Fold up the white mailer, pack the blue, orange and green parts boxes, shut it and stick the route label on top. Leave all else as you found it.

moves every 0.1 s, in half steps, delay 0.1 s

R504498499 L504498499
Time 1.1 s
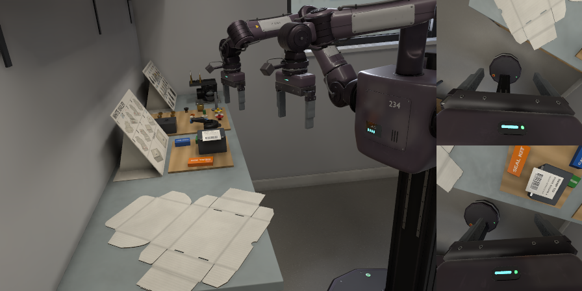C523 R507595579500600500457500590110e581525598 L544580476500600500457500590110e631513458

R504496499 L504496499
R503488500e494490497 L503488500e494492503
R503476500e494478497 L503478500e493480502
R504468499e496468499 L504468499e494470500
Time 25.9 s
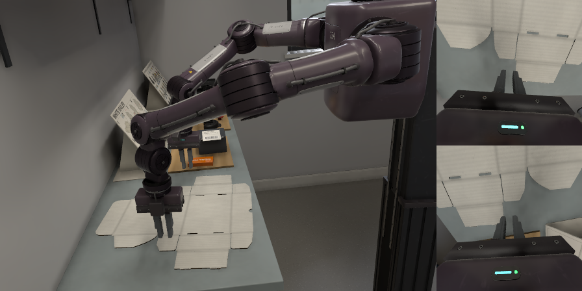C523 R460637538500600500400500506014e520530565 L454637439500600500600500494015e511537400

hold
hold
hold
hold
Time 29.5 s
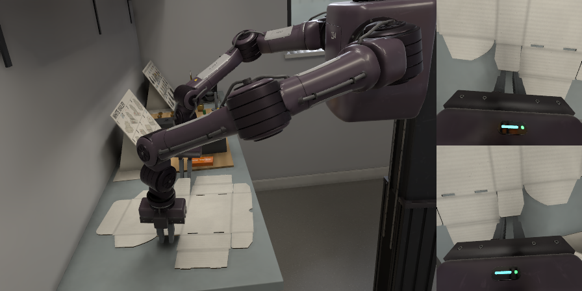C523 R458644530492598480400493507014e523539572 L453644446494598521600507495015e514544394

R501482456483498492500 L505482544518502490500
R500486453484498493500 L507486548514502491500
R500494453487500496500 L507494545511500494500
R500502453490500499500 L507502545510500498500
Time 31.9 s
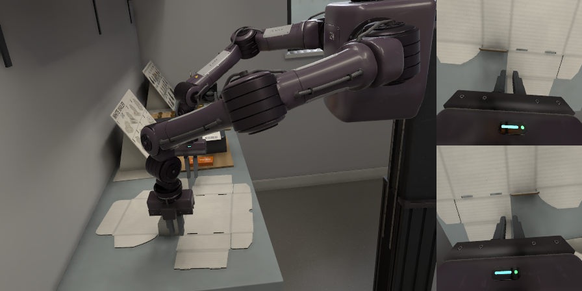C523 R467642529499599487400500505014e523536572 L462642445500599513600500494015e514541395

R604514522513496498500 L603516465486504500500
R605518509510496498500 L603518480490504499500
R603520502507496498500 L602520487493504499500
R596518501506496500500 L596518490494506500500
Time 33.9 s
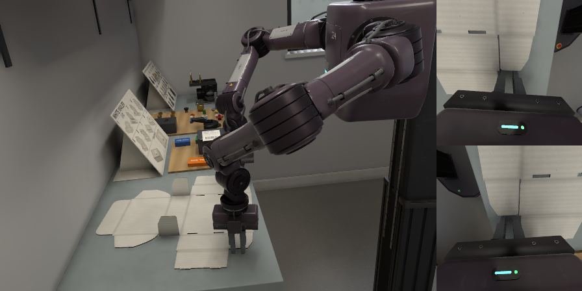C523 R506653532500600501400500500014e532538585 L500653438500600500599500488014e523544379

R501500487497500509500 L500498508500500508500
R501500487498500517500 L502498507503500514500
R501498487498500520500 L502498507505500518500
R501498487499502518500e506500508 L502496507505498518500
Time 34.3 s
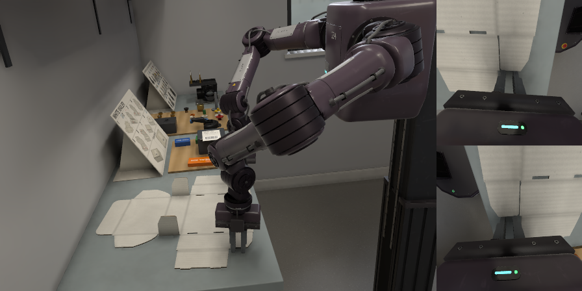C523 R506653532492600502400492500014e533539586 L500653438492600499599507488015e523544379

R501500487495516511500e504502504 L502498507504486513500
R504500487492526506500 L503500506507474504500
R503500489492518500500 L504498507508482500500
R500496489491506497500 L503494508508496497500
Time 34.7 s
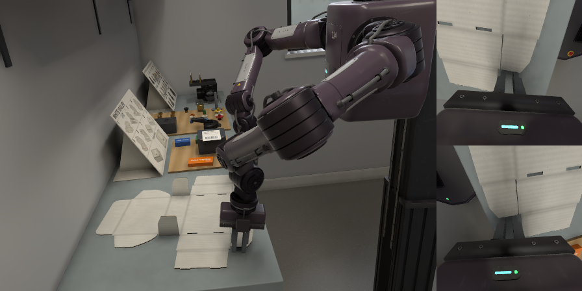C523 R506652532485599502402485512014e535539587 L500652438485599500599515500014e526545376

R501490487490498496500 L502490510510502496500
R501484487487496499500 L502484510511502497500
R500478486484498499500 L502478513514504497500
R500476483480496498500 L502474516518504495500
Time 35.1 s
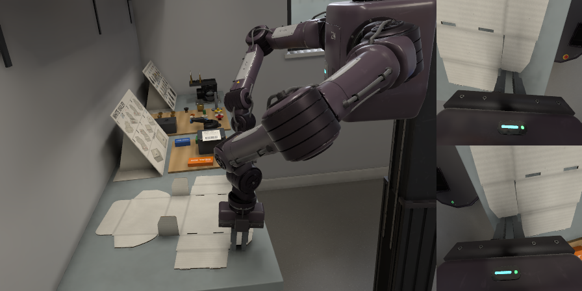C523 R506651531488599496401489512014e537538590 L500650438488599505599512500014e528544373

R500472475476490496500 L502472524523510494500
R498470468476486496500 L502472532524514492500
R498470459477490495500 L504472542522510491500
R498476456479496493500 L502476541520504491500e496492501
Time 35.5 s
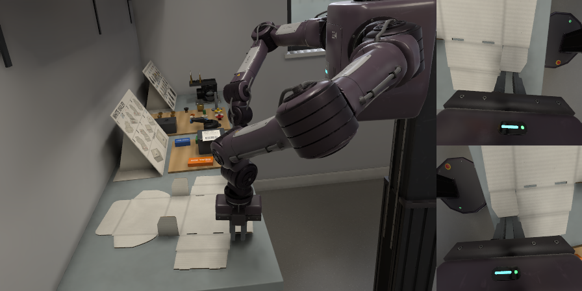C523 R505644527492598480400493506014e542536595 L501644443495598520600507494015e532542369

R498482456480498492500 L502482544518502490500
R499488455483500492500 L505488547515500490500
R500496453487500496500e481504485 L507496548513500496500
R499504452490500499500 L507504545510500498500
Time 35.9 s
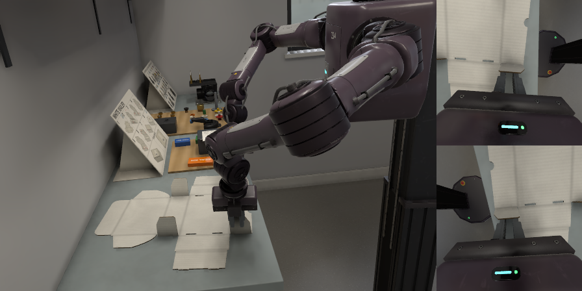C523 R505641517498594467400500506014e542536594 L501641453502595532600500494014e530541370

R499510455493500502500 L505512541508500500500
R501518459496500501500 L504518540
R499524466500500500500 L503522534499500501500
R499524469506500500500 L503526531494500500500
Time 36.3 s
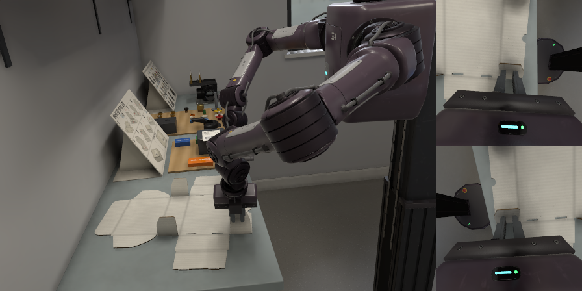C523 R504645507498593463400500506014e537539590 L501644462502593536600500494015e527545375

R500524475511500500500 L503524525489500500500
R501520479513500501500 L502520521487500502500e470504546
R501516484514500500500 L505516515487500502500
R503514489513500498500 L503512511487500502500
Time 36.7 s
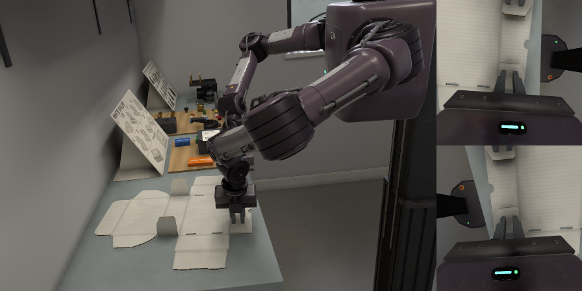C523 R504650502498596471400500506014e530542581 L502650467502596529600500494015e521548383

L503508506492500500500
R503502500 L501502501
R504488513493500502500 L501488487508500500500
R505472530486500500500 L499472472517500500500
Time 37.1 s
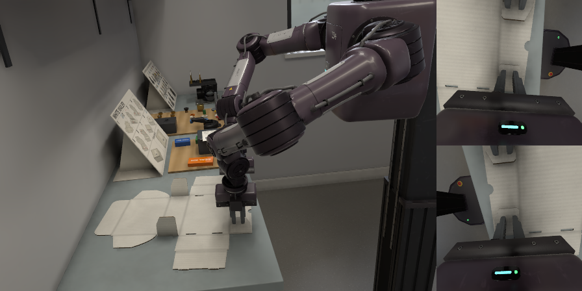C523 R504650501499597475400500506014e527543577 L502650468502597524600500493015e518548388

R505462541487500502500 L501460459514500500500
R507460545 L500460453
R504472548503500500500 L498472451494500500500
R498488551513500498500e504478507 L489486451486500500500
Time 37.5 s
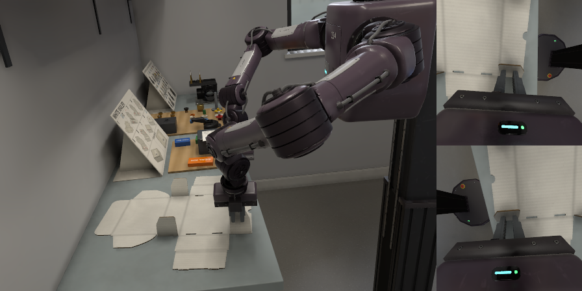C523 R505643511497595469400499506014e536539589 L501643459501595531600501494015e526544376

R487494568518500498500e499474501 L465494455486500500500
R479496582521500498500 L440496462486500500500
R473500588518500498500 L423498482e470488535
R466502587516500498500 L418498507497500500508
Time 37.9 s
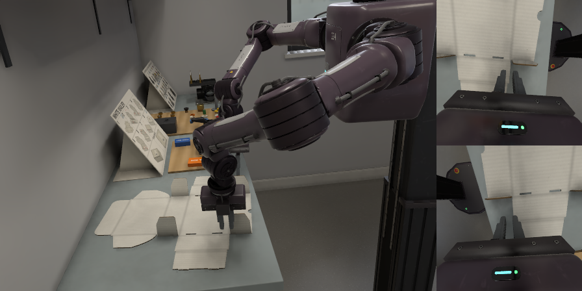C523 R501642526499598482400500506014e538534591 L491641450501598521600500494015e525541376

R464508587518500498500 L434500539500500500500
R459512580520498500500 L455502567503500500524
R455518567525496500500e465498464 L476508577504500501500
R456522555528494499500e452508451 L492516572504500501539
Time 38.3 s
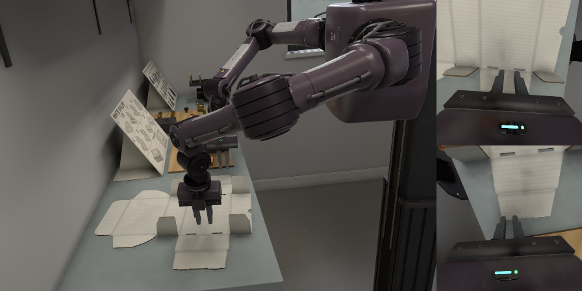C523 R492644545500600496400500505014e538532591 L478642460502597522600499494029e517541388

R463520536525492500500e459512453 L499528544
R472514523520494500500 L503534514
R485506510513498501500 L503520500
hold
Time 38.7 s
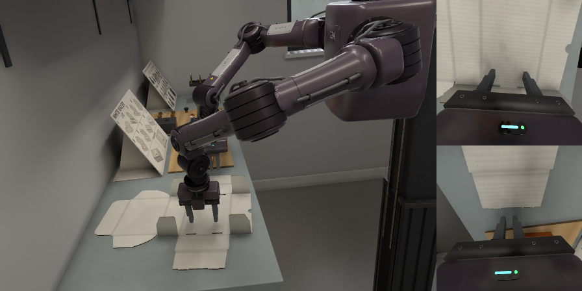C523 R483648553501599513400501500014e530534582 L477648469502597523600499494061e513545397

hold
R503498500500500500500
hold
hold
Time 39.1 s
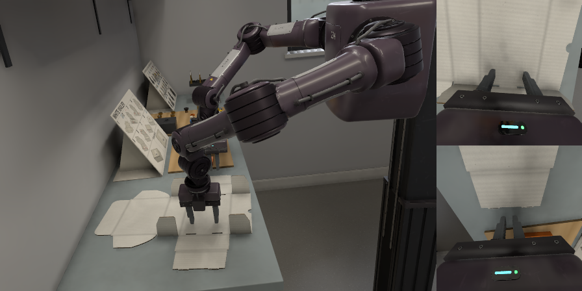C523 R483648553501599514400500500014e529534581 L477648468502597524600500494061e514546397

hold
hold
L501498496
hold
